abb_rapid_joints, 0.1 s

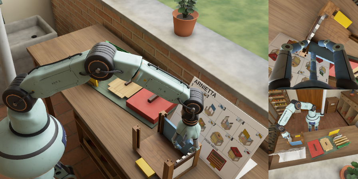R joints 30 51 64 2 60 -136, 557 -326 182, 1 -2 -100, -26 97 -2, 34, tips 0 -25 147, 22 12 147, -22 13 146. Torso joints 315. Base. Camera 102 -924 1131, 27 70 -66, 93 -36 0
MoveAbsJ [30.0,50.9,64.0,2.0,60.2,-135.9], vmax, fine, tool0;
g_MoveTo 34.4;
Set_thumb [0.0,-25.2,146.9];
Set_index [21.8,12.4,146.9];
Set_middle [-21.8,12.8,146.5];
Set_torso [314.6];
Set_base [0.0,0.0,0.0];

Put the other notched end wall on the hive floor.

MoveAbsJ [26.7,40.5,81.3,1.5,47.3,-130.4], vmax, fine, tool0;
Set_thumb [0.0,-25.4,146.9];
Set_index [21.7,12.2,147.0];
Set_middle [-21.6,12.6,146.5];
Set_base [-0.3,0.0,0.0];
